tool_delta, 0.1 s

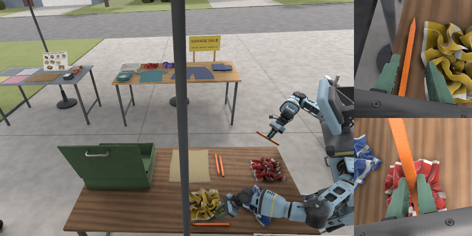R 619 1020 1212, -56 79 -25, -13 21 97, 13. L 185 1146 713, -64 77 2, 5 2 100, 38. Base. Camera 1265, -3 56 83, 100 5 0

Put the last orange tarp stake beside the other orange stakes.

R500500500500500500495 L494499528500500498494 B500500500
